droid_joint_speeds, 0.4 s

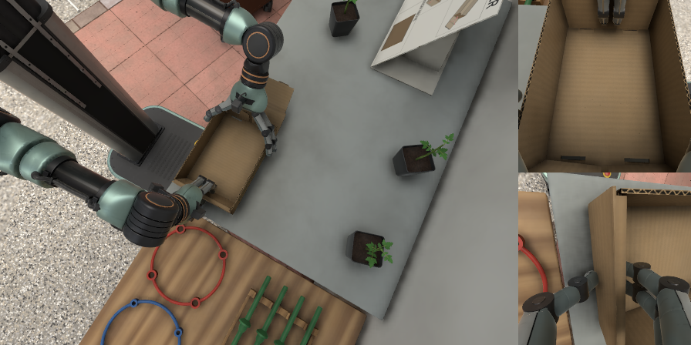R joints 6 -6 79 14 -86 -91, 447 -115 27, 0 34 -94, 0 94 34, 17, tips 0 -14 144, 12 20 147, -12 20 147. L joints 7 -5 77 33 -83 -5, 453 60 50, 2 -61 -79, -100 1 -3, 126, tips 0 96 131, 12 -92 135, -12 -95 133. Torso joints 845. Base. Camera 623 -141 684, -12 22 -97, 88 47 -1

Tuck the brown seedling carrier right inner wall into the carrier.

[0.02, 0.18, -0.07, 0.47, 0.03, -0.08, 1.00, 0.000, -0.001, 0.003, 0.000, 0.000, 0.000, 0.000, -0.003, -0.001, 0.00, 0.00, 0.00, 0.00, 0.00, 0.00, 0.00, 0.000, 0.000, 0.000, 0.000, 0.000, 0.000, 0.000, 0.000, 0.000, 0.000, 0.000, 0.000, 0.000]
